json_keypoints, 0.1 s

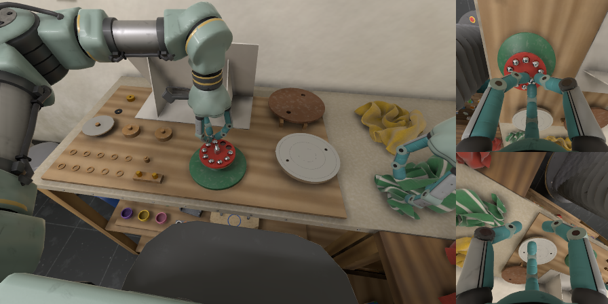R 325 -294 1047, 0 0 -100, 0 100 0, 40, tips 0 -28 146, 24 14 147, -24 14 147. L 460 103 985, 0 1 -100, 80 60 1, 11, tips 0 13 146, 12 -7 146, -12 -7 146. Base. Head 8 50. Camera 102 10 1357, 63 9 -77, 14 -99 0
{"right": {"points": [325.4, -293.9, 1166.9, 324.9, -323.6, 1046.9, 325.1, -264.0, 1046.9], "thumb": [0.0, -27.8, 146.4], "index": [24.0, 13.9, 146.6], "middle": [-24.0, 13.9, 146.6]}, "left": {"points": [459.4, 101.6, 1105.1, 471.8, 111.7, 985.2, 447.2, 93.4, 985.0], "thumb": [0.0, 13.0, 146.0], "index": [11.6, -6.5, 146.3], "middle": [-11.7, -7.0, 146.2]}, "base": [0.0, 0.0, 0.000], "head": [0.140, 0.874]}

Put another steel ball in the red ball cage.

{"right": {"points": [325.3, -295.0, 1166.6, 324.9, -324.8, 1046.6, 325.0, -264.9, 1046.7], "thumb": [0.0, -28.2, 146.3], "index": [24.3, 14.2, 146.7], "middle": [-24.3, 14.1, 146.7]}, "left": {"points": [467.1, 60.1, 1086.9, 475.6, 66.3, 967.0, 459.6, 54.4, 966.9], "thumb": [0.0, 6.8, 143.1], "index": [1.2, -0.9, 140.7], "middle": [-1.5, -1.2, 140.8]}}
